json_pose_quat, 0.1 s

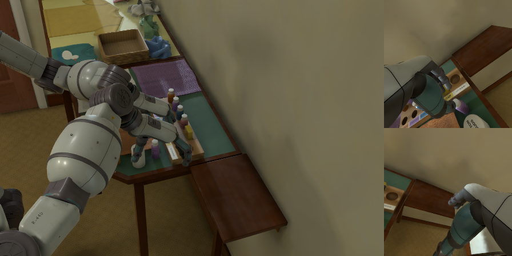R 599 -309 234, 0 0 -100, 96 -28 0, 119, tips 21 -14 152, 30 130 154, 6 130 155. L 649 -89 119, 4 -1 -100, -99 9 -4, 31, tips 21 -33 153, 30 -84 154, 6 -84 154. Base. Camera 379 -1128 1134, 26 68 -68, 94 -33 3
{"right": {"position": [0.599, -0.309, 0.234], "rotation": [0.000, -0.801, -0.599, 0.000], "gripper": 0.119, "thumb": [0.021, -0.014, 0.152], "index": [0.030, 0.130, 0.154], "middle": [0.006, 0.130, 0.155]}, "left": {"position": [0.649, -0.089, 0.119], "rotation": [0.012, -0.673, 0.740, -0.015], "gripper": 0.031, "thumb": [0.021, -0.033, 0.153], "index": [0.030, -0.084, 0.154], "middle": [0.006, -0.084, 0.154]}, "base": [0.000, 0.000, 0.000]}

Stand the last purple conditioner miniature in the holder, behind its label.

{"right": {"position": [0.599, -0.309, 0.233]}, "left": {"position": [0.640, -0.093, 0.099], "rotation": [0.013, -0.668, 0.744, -0.016], "thumb": [0.022, -0.033, 0.153], "middle": [0.006, -0.083, 0.154]}}
